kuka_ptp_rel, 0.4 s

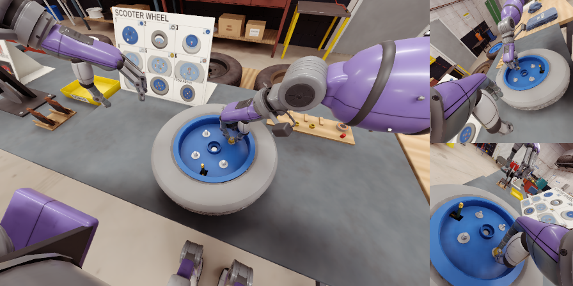R joints 129 29 -105 111 91 -40 0, 440 61 74, 1 0 -100, 15 99 0, 4, tips 13 33 124, 16 59 125, 6 45 67, -10 41 58. L joints 149 99 -96 125 113 -75 -22, 373 317 198, 0 0 -100, -64 76 0, 60, tips 15 -9 124, 21 -85 125, 4 -84 125, -12 -85 122. Torso joints 340. Base. Head 19 55. Camera 179 24 409, 55 19 -81, 33 -94 0

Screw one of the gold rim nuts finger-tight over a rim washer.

R: PTP_REL {A1 1.05, A2 0.02, A3 -1.18, A4 2.76, A5 -8.89, A6 0.07, A7 14.34}
R: GRIP(0.0)
R: SET_thumb({thumb_x 1.4, thumb_y 0.8, thumb_z -1.3})
R: SET_middle({middle_x 0.1, middle_y 0.2, middle_z -3.0})
R: SET_ring({ring_x 0.0, ring_y 1.0, ring_z -1.0})
L: PTP_REL {A1 0.04, A2 0.22, A3 0.06, A4 0.08, A5 0.06, A6 -0.09, A7 -0.11}
L: GRIP(60.2)
